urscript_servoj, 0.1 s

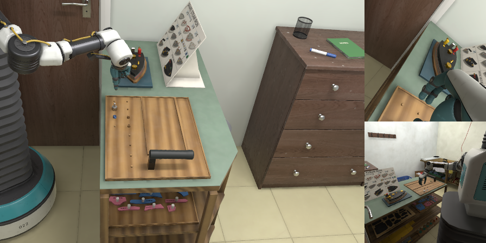R joints 1 69 91 99 -69 -59, 399 -478 123, 1 -1 -100, 59 81 0, 31, tips 15 24 124, 24 70 126, 6 70 125, -10 40 66, -21 39 60. Torso joints 405. Base. Camera -347 -1559 979, 58 54 -61, 74 -66 13
servoj([0.0158, 1.2021, 1.5916, 1.7310, -1.2035, -1.0283])
rq_move(172)
set_thumb([0.015, 0.024, 0.124])
set_index([0.024, 0.070, 0.126])
set_middle([0.006, 0.070, 0.125])
set_ring([-0.010, 0.040, 0.066])
set_little([-0.021, 0.039, 0.060])
set_torso([0.405])
set_base([0.000, 0.000, 0.0000])

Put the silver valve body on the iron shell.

servoj([-0.0156, 1.2387, 1.5308, 1.8140, -1.2170, -1.1573])
set_thumb([0.015, 0.023, 0.124])
set_ring([-0.011, 0.040, 0.066])
set_little([-0.021, 0.039, 0.059])
set_base([0.000, 0.000, 0.0001])
